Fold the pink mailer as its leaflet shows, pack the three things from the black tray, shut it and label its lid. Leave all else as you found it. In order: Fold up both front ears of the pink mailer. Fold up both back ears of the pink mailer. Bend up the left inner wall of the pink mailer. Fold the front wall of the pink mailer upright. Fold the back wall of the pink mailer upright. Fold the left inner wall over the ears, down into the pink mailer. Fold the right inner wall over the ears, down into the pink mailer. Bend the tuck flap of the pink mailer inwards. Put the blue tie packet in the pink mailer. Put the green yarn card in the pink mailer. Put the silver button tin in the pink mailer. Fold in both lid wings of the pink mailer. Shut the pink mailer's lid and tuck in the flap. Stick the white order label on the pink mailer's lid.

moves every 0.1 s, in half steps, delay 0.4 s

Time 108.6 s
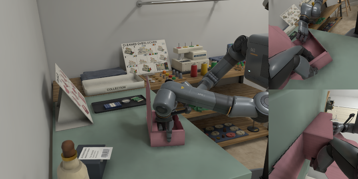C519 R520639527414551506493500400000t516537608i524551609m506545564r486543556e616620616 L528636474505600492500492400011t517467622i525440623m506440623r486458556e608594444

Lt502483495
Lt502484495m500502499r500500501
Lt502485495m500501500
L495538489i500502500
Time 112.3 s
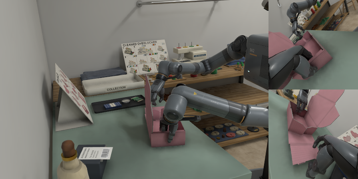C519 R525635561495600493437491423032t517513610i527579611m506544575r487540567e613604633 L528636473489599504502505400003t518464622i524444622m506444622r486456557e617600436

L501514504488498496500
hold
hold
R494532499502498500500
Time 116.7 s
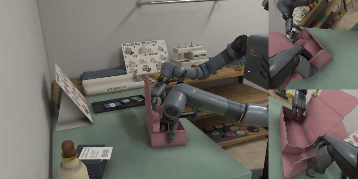C519 R523632538494600494430492429030t519515610i527579611m506544575r487540567e604608619 L529636472490599496503497400003t518465622i524445622m506445621r486457556e617599436

R505492567473460523500t502521493i499485492
R505494571471460524500t502521493i499483492m500500497r500500497
R503496567471460524500t499496500i500501502m500500503r500500503e548506533
R502502563473462523500t499492503m500500503r500500503
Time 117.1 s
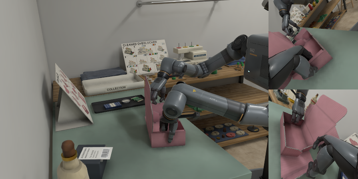C519 R523624540490599489435485425027t517515609i526573610m506544575r487540566e605606623 L529636473490599497502497400003t518464622i524445622m506445621r486457556e617599436

R500522548478470517500t499492503i500503504m500500502r500500502
R498542528484480512500t500505499i499492498m500500497r500500498 L500514502
R498550512491488505500t500499500i500500501m500500501r500500501
R498544502t500498501i501505502r500500501 L499514504
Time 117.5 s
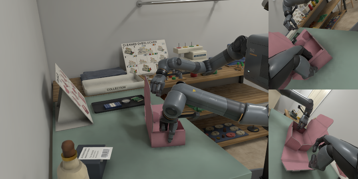C519 R524622554479591464464458417001t519534604i525559604m506544572r487540564e617606634 L529636473490599497502497400003t518464622i524444622m506445621r486457556e616599436

R498526500m500500502
R498510500
Ri500501500
R498502500
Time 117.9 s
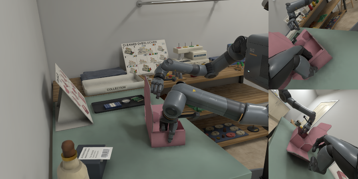C519 R525628561476583449483445419007t518529606i525560607m506544573r487540565e620611632 L528636473490599497502497400003t518464622i524444622m506445621r486457556e616599436

hold
hold
hold
R496504499
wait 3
R495518489t500505500i500495500
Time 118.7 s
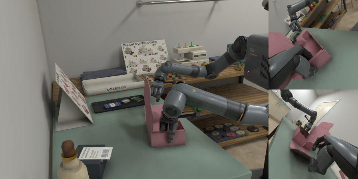C519 R525631561477583449483445419013t517526608i526567609m506544575r487540566e620612631 L529636473490599497502497400003t518464622i524444622m506445621r486457556e616599436

R492536481500498500500
R493536477i500495500
R497524477i500495500
R500514486t500501500i500495500
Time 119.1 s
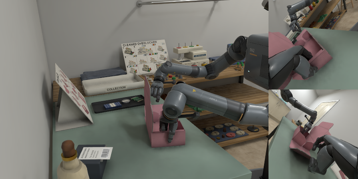C519 R524631561477583449483445419013t517526608i526567609m506544575r487540566e620612631 L529636473490599497502497400003t518464622i524444622m506445621r486457556e616599436

R499508494t500501500i500495500
R498506498t500502500i500495500
Rt500504500i500495500
Rt500504500i500494500
